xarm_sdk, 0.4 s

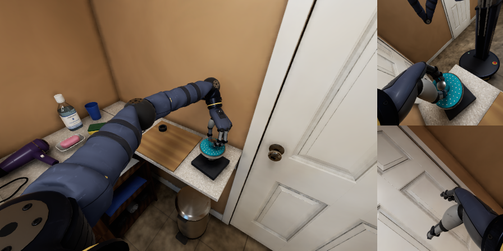R 519 -398 473, 98 22 2, 21 -96 17, 96, tips 15 -12 123, 21 106 124, 4 106 125, -13 107 122, -28 104 102. L 575 218 149, -18 8 -98, 38 92 0, 24, tips 15 -26 125, 24 -65 125, 7 -66 125, -10 -43 56, -22 -42 51. Base. Head 33 38. Camera 123 46 597, 66 43 -61, 55 -84 0
right.set_servo_cartesian([519.4, -398.0, 472.6, 84.2, -79.9, 108.5])
right.set_gripper_position(850)
right.move_thumb(14.9, -12.0, 123.1)
right.move_index(21.1, 105.7, 124.2)
right.move_middle(3.9, 106.3, 125.3)
right.move_ring(-12.5, 106.7, 121.6)
right.move_little(-28.1, 104.4, 102.2)
left.set_servo_cartesian([574.7, 217.6, 148.8, 180.0, -11.4, 157.7])
left.set_gripper_position(215)
left.move_thumb(15.1, -26.0, 124.8)
left.move_index(24.0, -65.2, 124.7)
left.move_middle(6.6, -65.5, 124.9)
left.move_ring(-10.5, -42.6, 55.9)
left.move_little(-21.9, -41.7, 50.7)
base.move(0.0, 0.0, 0.0)
head.move(33.1, 37.8)

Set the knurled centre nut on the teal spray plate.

right.set_servo_cartesian([518.8, -396.9, 473.4, 84.0, -79.8, 108.6])
left.set_servo_cartesian([573.8, 219.0, 147.8, 179.8, -9.0, 197.5])
left.set_gripper_position(269)
left.move_thumb(14.4, -23.4, 124.3)
left.move_index(23.9, -68.3, 124.7)
left.move_middle(6.6, -69.1, 124.8)
left.move_ring(-10.3, -42.5, 55.9)
left.move_little(-21.6, -41.2, 51.6)
